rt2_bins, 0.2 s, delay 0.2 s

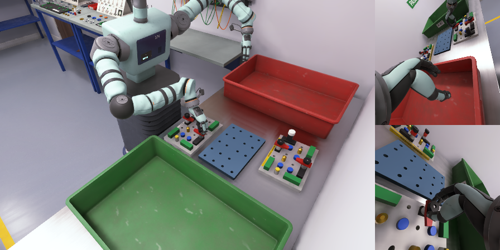R 515 -102 76, 1 0 -100, 94 -33 1, 25, tips 14 20 104, 20 58 105, 6 57 105. L 424 379 218, 0 0 -100, -67 74 0, 50, tips 13 -8 104, 20 -70 105, 5 -71 105. Base. Camera 979 -692 783, -50 54 -67, 75 66 -3

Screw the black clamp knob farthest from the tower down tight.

0 128 128 128 127 129 213 146 128 128 128 128 128 128 128 128 128 128 128 128 128 128 128 97 128 128 128 128 128 128 128 128 128 128 128 128
